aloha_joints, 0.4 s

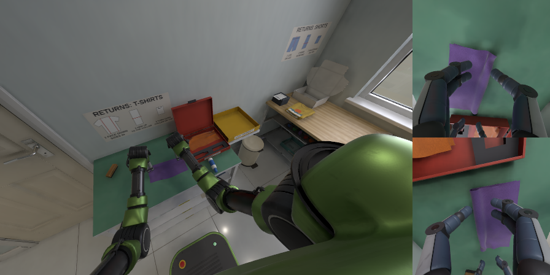R joints -15 22 83 -12 -67 -161, 654 -93 850, 0 0 -100, -100 5 0, 33, tips 0 -26 145, 12 25 146, -12 25 146. L joints -15 22 83 -14 -67 -159, 652 98 851, 0 0 -100, 100 9 0, 33, tips 0 26 145, 12 -24 146, -12 -25 147. Torso joints 612. Base. Camera 105 -34 1615, 59 -29 -75, -43 -90 0
[-0.254, 0.384, 1.457, -0.238, -1.178, -2.783, 0.26, 0.000, 0.026, 0.145, 0.012, -0.024, 0.146, -0.012, -0.025, 0.147, -0.258, 0.390, 1.446, -0.215, -1.170, -2.818, 0.26, 0.000, -0.026, 0.145, 0.012, 0.025, 0.146, -0.012, 0.025, 0.146, 0.612, 0.000, 0.000, 0.000]

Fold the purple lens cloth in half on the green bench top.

[-0.246, 0.436, 1.247, -0.253, -1.022, -2.748, 0.25, 0.000, 0.025, 0.146, 0.012, -0.024, 0.146, -0.012, -0.024, 0.147, -0.255, 0.423, 1.267, -0.230, -1.024, -2.784, 0.26, 0.000, -0.025, 0.146, 0.012, 0.025, 0.147, -0.012, 0.025, 0.147, 0.612, 0.000, 0.000, 0.000]
